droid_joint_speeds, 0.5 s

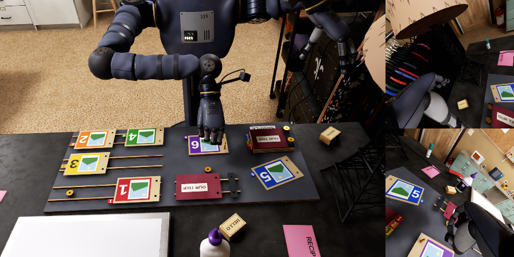R joints 86 14 -89 99 49 -87 86, 546 39 854, 1 0 -100, 100 0 1, 0, tips 17 41 106, 19 51 107, 6 44 73, -10 40 64, -21 39 58. L joints 131 60 -102 114 80 -108 93, 476 329 1070, 0 0 -100, -67 -74 0, 96, tips 15 12 123, 21 -106 124, 4 -106 125, -13 -107 122, -28 -104 102. Torso joints 571. Base. Camera 1180 -25 1491, -74 -1 -68, 2 100 -4

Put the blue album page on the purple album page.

[-0.01, -0.09, 0.00, -0.19, 0.00, 0.18, -0.22, 0.90, -0.001, -0.034, 0.006, -0.005, 0.040, 0.006, 0.000, 0.001, 0.004, 0.000, 0.000, 0.004, -0.001, 0.000, 0.004, 0.00, 0.00, 0.00, 0.00, 0.00, 0.00, 0.00, 0.00, 0.000, 0.000, 0.000, 0.000, 0.000, 0.000, 0.000, 0.000, 0.000, 0.000, 0.000, 0.000, 0.000, 0.000, 0.000, 0.000, 0.000, 0.000, 0.000]
